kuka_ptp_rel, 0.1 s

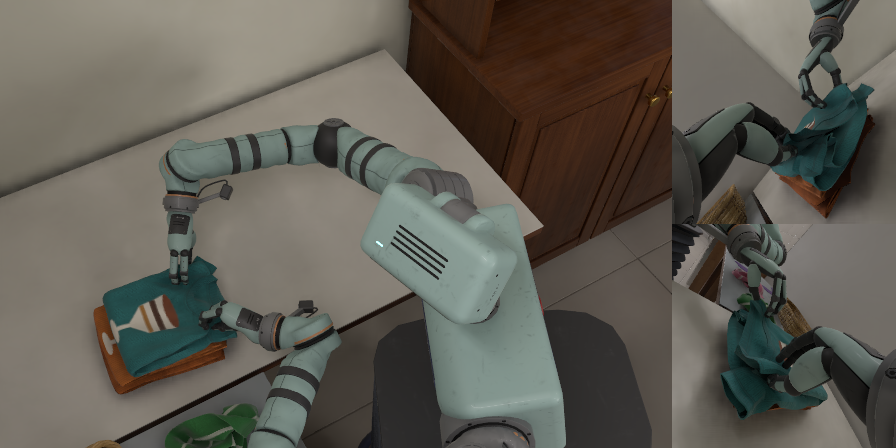R joints 45 63 -19 86 143 -86 -42, 543 -264 78, 5 33 -94, 15 93 34, 20, tips 13 25 104, 18 57 105, 3 57 105. L joints 84 14 -85 106 22 -111 131, 489 -150 85, 64 -22 -73, -69 24 -68, 1, tips 13 -33 104, 18 -46 105, 3 -47 104. Torso joints 147. Base. Camera 329 569 1331, -5 -60 -80, -100 7 1

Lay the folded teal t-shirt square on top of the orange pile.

R: PTP_REL {A1 -1.43, A2 -0.32, A3 1.37, A4 0.12, A5 0.52, A6 1.09, A7 -1.07}
R: GRIP(13.6)
R: SET_index({index_x 0.0, index_y -1.1, index_z -0.1})
R: SET_middle({middle_x 0.0, middle_y -1.0, middle_z 0.0})
L: GRIP(0.0)
